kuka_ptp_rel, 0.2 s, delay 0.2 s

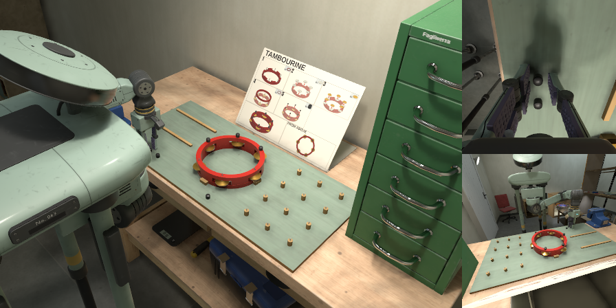R joints -108 100 74 124 73 97 71, 497 267 32, 0 0 -100, 100 1 0, 26. Torso joints 590. Base. Camera -160 -754 929, 57 55 -62, 70 -71 1

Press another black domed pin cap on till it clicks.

GRIP(0.2)
